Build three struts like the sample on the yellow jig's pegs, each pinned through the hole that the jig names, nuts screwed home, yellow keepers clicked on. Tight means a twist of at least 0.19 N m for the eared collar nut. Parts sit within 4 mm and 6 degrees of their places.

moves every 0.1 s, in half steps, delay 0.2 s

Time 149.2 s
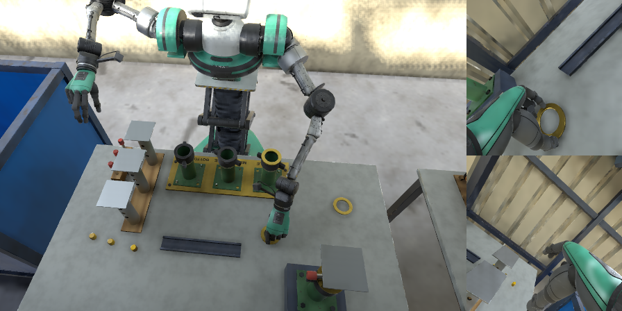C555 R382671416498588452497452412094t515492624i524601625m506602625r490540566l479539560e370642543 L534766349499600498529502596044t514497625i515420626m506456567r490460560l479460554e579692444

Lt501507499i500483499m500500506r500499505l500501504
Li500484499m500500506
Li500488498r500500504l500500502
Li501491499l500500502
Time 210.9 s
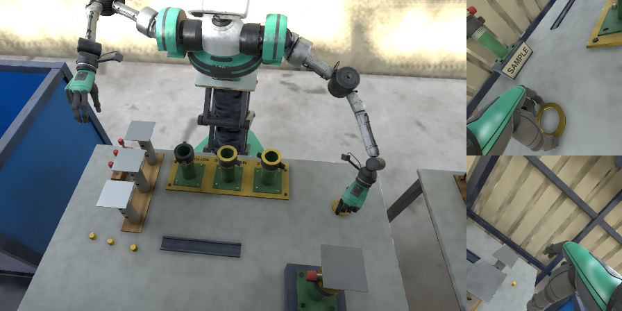C555 R382672415498588452497452412094t515492624i524601625m506602625r490540566l479539560e370642543 L608767378499600499564501576044t514495625i515416626m506456570r490460562l479460556e605685467

L498514500m500500499r500499499l500500499
Li500498500m500500501r500499501l500500501
Lt500499500i500501500m500500501r500500501l500500501
Lt500499500
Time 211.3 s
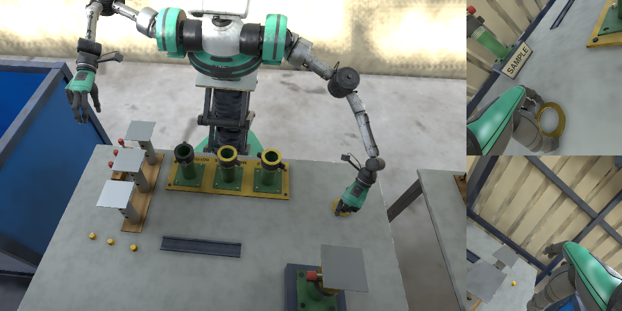C555 R382672415498588452497452412094t515492624i524601625m506602625r490540566l479539560e370642543 L607767377500600499564501576049t515497624i515411626m506456567r490459560l479460554e605685467

Lt500501500
Li500499500
Lt500502500i500498500
Lt500506500i500493500m500500501r500500501l500500501
Lt500508500i500489499m500500503r500500502l500500502
Lt501509500i501490499m500500504r500500504l501501503
Lt501509500i500496500m500500504r500501503
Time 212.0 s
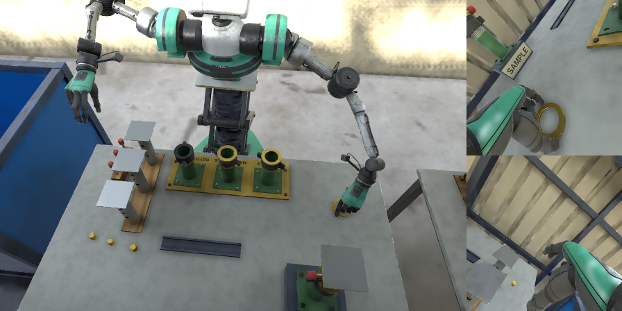C555 R382672415498588452497452412094t515492624i524601625m506602625r490540566l479539560e370642543 L607767377500600499565501576055t514500624i515405626m506456569r490459562l478460556e605686467

Lm500500503r500500502l501501502
Lr500500502l500500502
Lt501495501i500506501
Lt501483502i501517502m500500498r500500499l500499499
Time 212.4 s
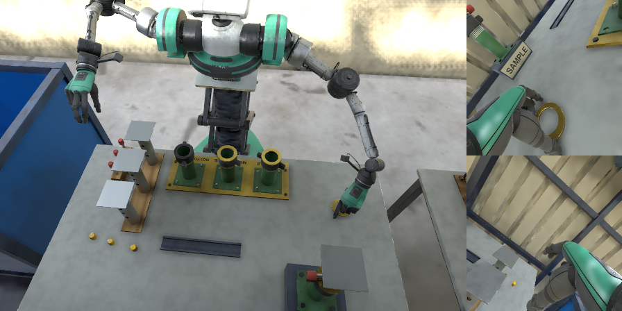C555 R382672415498588452497452412094t515492624i524601625m506602625r490540566l479539560e370642543 L607768377500600499565501576064t514507624i515401626m506456574r490460565l479461559e605686467

Lt501471502i501529501m500500497r500500497l501500497
Lt501468501i501530500m500500497l501500497
Lt501477500i501518500m500500497r500500497l501500497
Lt501488500i501507500m500500497r500500497
Lt501499500i501497500m500500497l500500498
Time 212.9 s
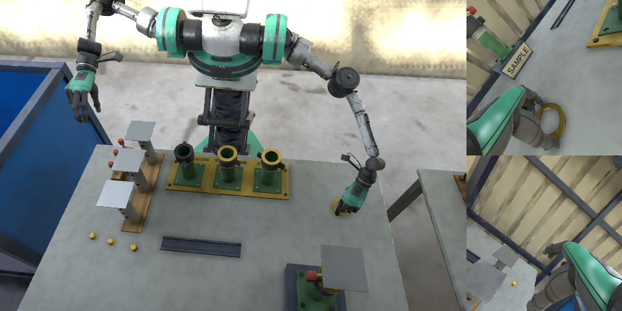C555 R382671415498588452497452412094t515492624i524601625m506602625r490540566l479539560e370642543 L607767377500600499564501576046t514497626i515415627m506456571r491460563l479461556e605685467

Lt501507499i500489499m500500497r499500497l500500498
Lr499499499l500499499
Lm500500502r499499501l500499501
Li500498499m500500504r500499503l500500503
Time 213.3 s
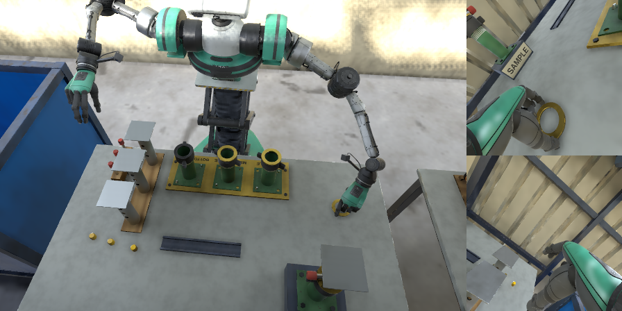C555 R382672415498588452497452412094t515492624i524601625m506602625r490540566l479539560e370642543 L607767377500600499565501576054t514500625i515406627m506456567r490460559l479460554e605685467

L503510506t501500500i500501500r500500503
L503508506t501495501i500507501m500500501r500500501
Lt501490501i500512501m500500499
L503508504t501490501i500512501r500500499l500500499
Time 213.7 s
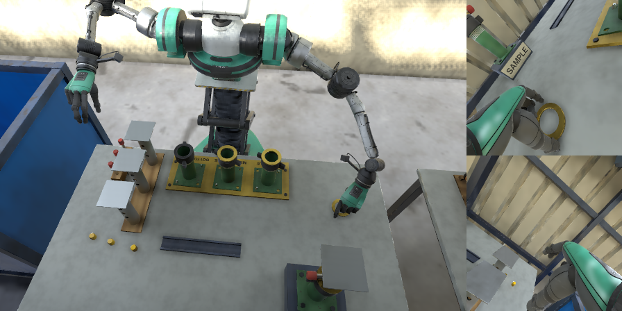C555 R382672415498588452497452412094t515492624i524601625m506602625r490540566l479539560e370642543 L607767377500600500565500576054t514500625i515406626m506456571r490459563l479460557e605685467

Lt501490500i501510500
Lt501489500i501509500m500500499
Lt501496500i501501500
Lm500500501
Lt500495500m500500501
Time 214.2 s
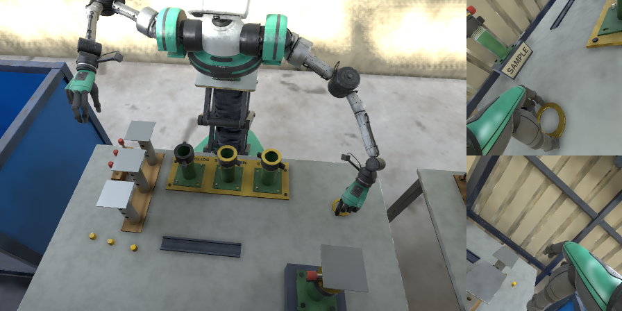C555 R382671415498588452497452412094t515492624i524601625m506602625r490540566l479539560e370642543 L608767377500600499564501576048t515498625i515413627m506456570r490459562l478460556e605685467

Lt500497500i500501500
Lt500499500i500501500m500500499
Lt500501500i500499500
Lt500502500
Lt500503500i500497500
hold
Lt500503500i500497500
Li500498500
Lt501503500i500498500
hold
Lt501503500
hold
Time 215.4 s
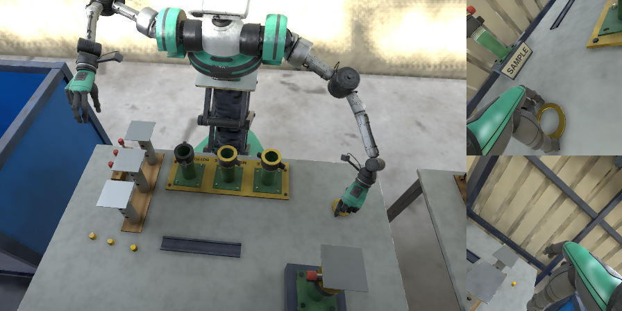C555 R382672415498588452497452412094t515492624i524601625m506602625r490540566l479539560e370642543 L607767377500600499565501576054t514501625i515409627m506456569r490459562l478460556e605685467

hold
Lt501500499i500498499m500500506r500500504l501501504
hold
Lt501499499
Lt501495501i500504500m500500501
Lt501479501i501521500m500500497r500500498l500499498
Lt502468499i502531498r500500497l501500497
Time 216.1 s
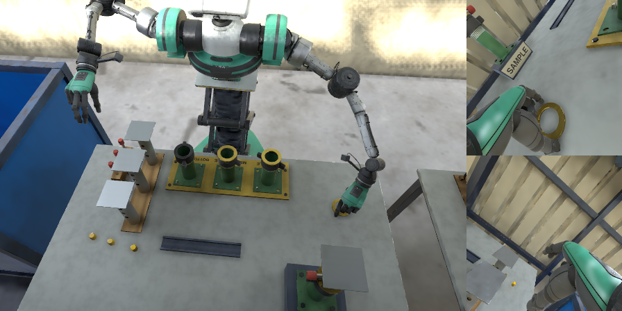C555 R382672415498588452497452412094t515492624i524601625m506602625r490540566l479539560e370642543 L607767377500600499565501576055t515501624i515407626m506456575r490460566l479461559e605685467

Lt501474499i501522499m500500497
Lt501486500i501510500m500500497r500500497l501499497
Lt501497500i500501500m500500497r500500497l501500497
Lt501504499i500494499m500500497
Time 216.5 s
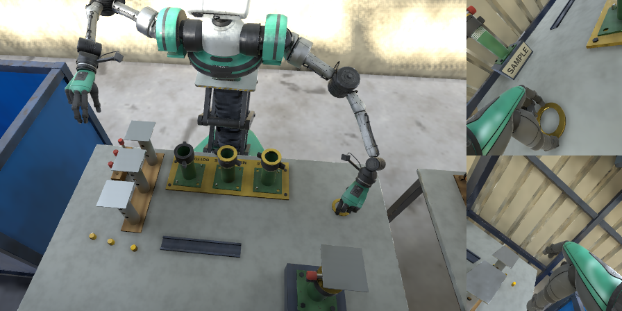C555 R382671415498588452497452412094t515492624i524601625m506602625r490540566l479539560e370642543 L608767378500600499564501576044t514495625i515416626m506456571r490460563l479461557e605685467

Lm500500498r500499498l500499499
Lt501500500i500499500m500500501r500499501l499499501
Lt500494501i500505501l500500502
Lt501491501i501507500m500500502r500500502
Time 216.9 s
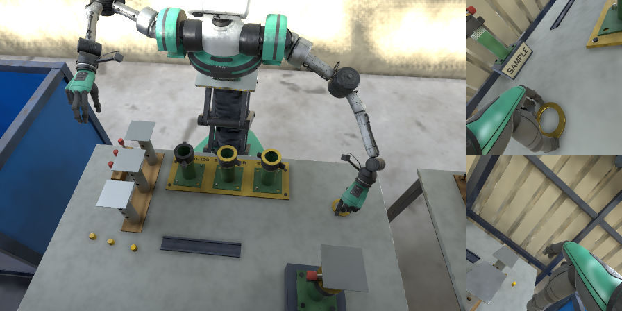C555 R382672415498588452497452412094t515492624i524601625m506602625r490540566l479539560e370642543 L607767377500600499565501576050t514498624i515410625m506456568r490459560l479460554e605685467

Li501508499
Lm500500501l500500501
L500504500i500505499
L500500500t501492500
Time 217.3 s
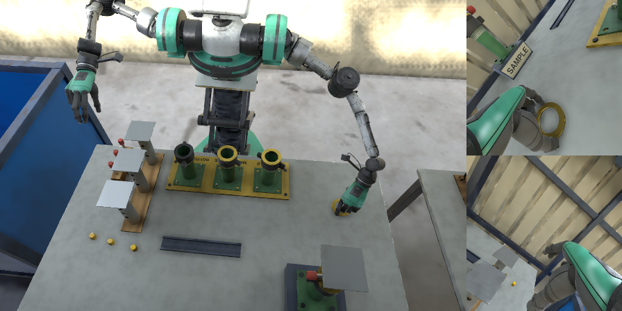C555 R382671415498588452497452412094t515492624i524601625m506602625r490540566l479539560e370642543 L608767377500600499565501576047t515497625i516414625m506456570r490459562l479461556e605685467

L500496500
L498490502
L498484502i500504499r500500501
L500480500
